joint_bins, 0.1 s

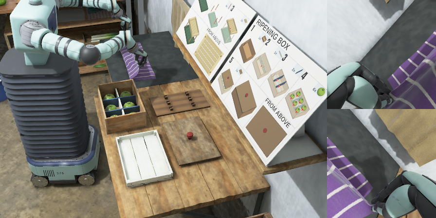R joints 79 44 -75 92 77 -75 79, 566 -84 104, -10 -3 -99, 97 24 -11, 0, tips 12 30 103, 18 36 103, 4 35 104. L joints 27 66 -21 119 75 -99 86, 467 335 105, -10 -3 -99, -97 -24 10, 0, tips 13 -27 103, 18 -37 104, 4 -36 104. Torso joints 249. Base. Camera 622 -1765 1149, 3 78 -63, 100 -4 0

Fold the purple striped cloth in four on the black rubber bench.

128 120 128 112 132 131 117 0 128 128 128 128 128 128 128 128 128 134 122 124 113 129 130 118 0 128 128 128 128 128 128 128 128 128 128 128 128 128
